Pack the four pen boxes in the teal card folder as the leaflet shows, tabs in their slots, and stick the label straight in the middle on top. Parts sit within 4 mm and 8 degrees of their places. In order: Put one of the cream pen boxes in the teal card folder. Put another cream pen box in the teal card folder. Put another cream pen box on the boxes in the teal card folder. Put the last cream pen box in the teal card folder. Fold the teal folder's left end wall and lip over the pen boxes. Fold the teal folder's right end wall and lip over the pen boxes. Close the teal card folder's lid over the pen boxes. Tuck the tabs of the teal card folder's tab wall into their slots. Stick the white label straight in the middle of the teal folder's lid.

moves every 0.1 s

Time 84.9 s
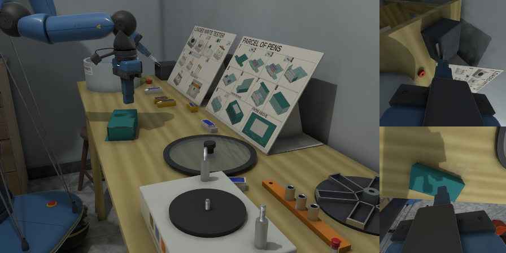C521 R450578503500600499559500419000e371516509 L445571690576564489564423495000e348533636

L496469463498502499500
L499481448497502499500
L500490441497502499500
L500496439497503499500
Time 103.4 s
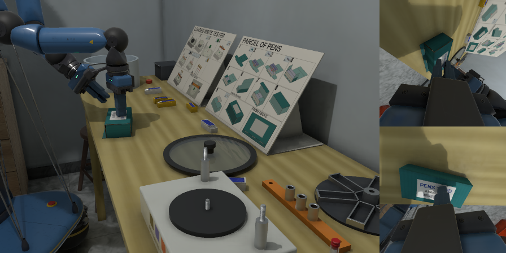C521 R443590508500600500553500415000e363522511 L426582528573560467564423501016e338536611

R493492517500511499500 L484478523501504509540
R492497520500514500500 L484479522500504509537
R495502517500512500500 L488483519500503508500
R497506511500509500500 L492487515500502507500
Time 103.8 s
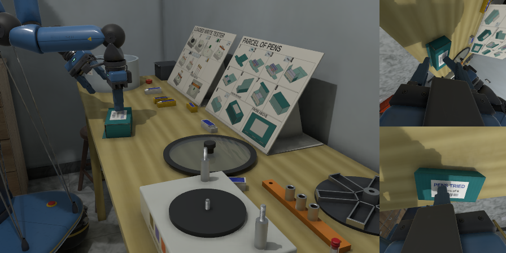C521 R440589515501600500537499407000e360524513 L420573537563569463573432497060e332536620

R499510506 L496494507500501504500
R500511501 L499499502
R500506500
R500504499
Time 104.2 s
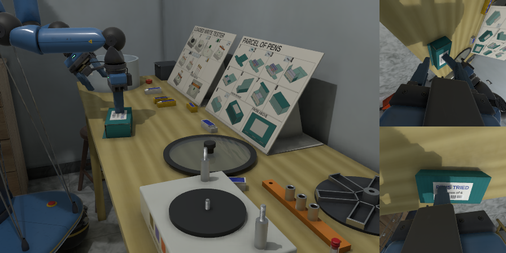C521 R440591516501600500535499406000e360524514 L419572539561570463574433496060e331536621

R500497498
R501491494
R503491486
R503496479
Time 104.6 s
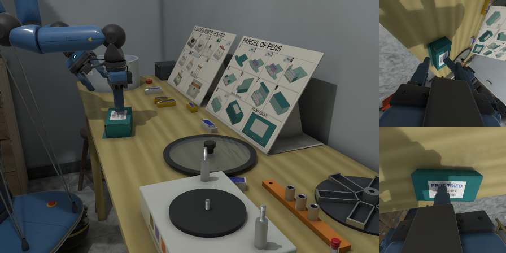C521 R440588512500600500535500406000e360524513 L419572539561570463574433496060e331536621

R502501480
R502505484
R501509491
R500510497
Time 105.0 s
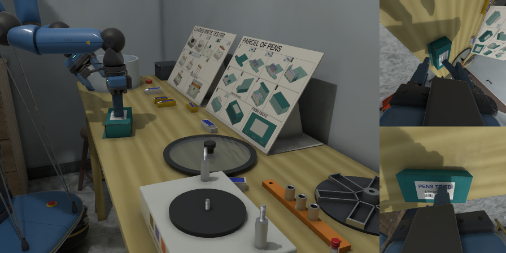C521 R441591506500600500535500406000e361523510 L419572538561570463574433496060e331536621

R500506500
R500505501
hold
hold
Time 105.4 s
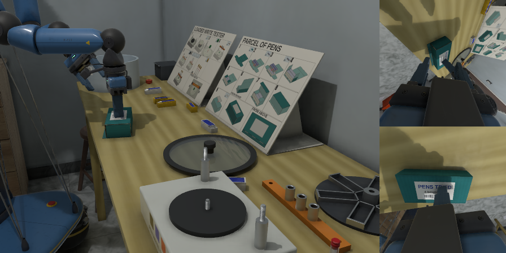C521 R441591506500600500535499406000e362523510 L419572539561570463574433496060e331536621

hold
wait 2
L500499501
hold
hold
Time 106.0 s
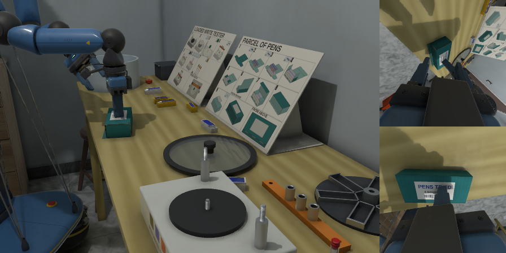C521 R441591506500600499535499406000e362523510 L418572539561570463574433496060e331536621

R500504501 L501500500
R500496501
R500486500501500500540
R498477497500500500540
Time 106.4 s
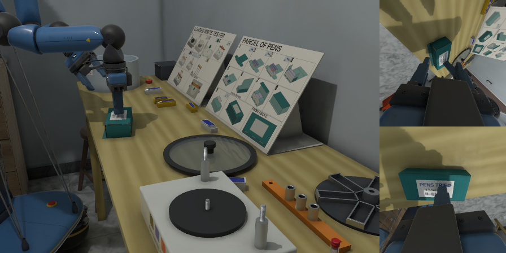C521 R441587506500600500535500406000e361523510 L419572539561570463574433496060e331536621

R494473494500499500540
R491470490500498500540
R489468486500497500540
R491473486500497500540
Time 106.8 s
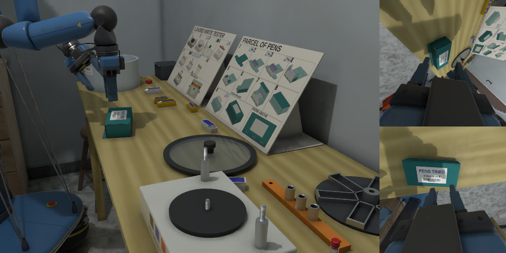C521 R437573501501600500538500407041e358525509 L419571539561570463574433497060e331536621

R493481490500498501540
R496490495500499501532
R499497499
hold
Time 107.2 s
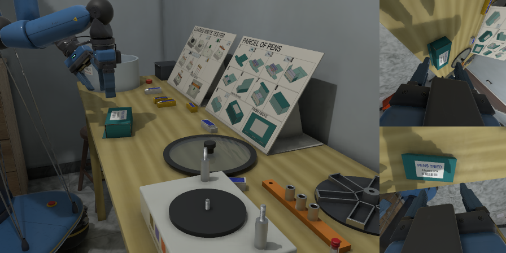C521 R436570499500600500539500408080e357525508 L419572539561570463574433496060e331536621

hold
hold
hold
hold
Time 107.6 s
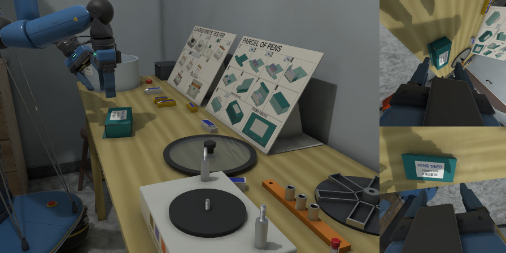C521 R436570499500600500539500408080e357525508 L419572539561570463574433496060e331536621

hold
hold
hold
hold
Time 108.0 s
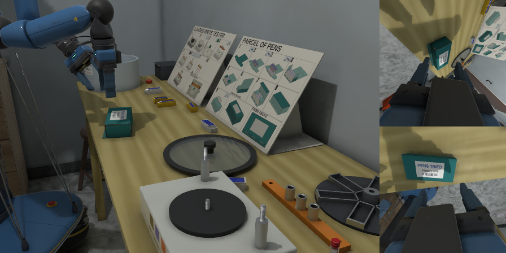C521 R436570499500600500539500408080e357525508 L419572539561570463574433496060e331536621

done
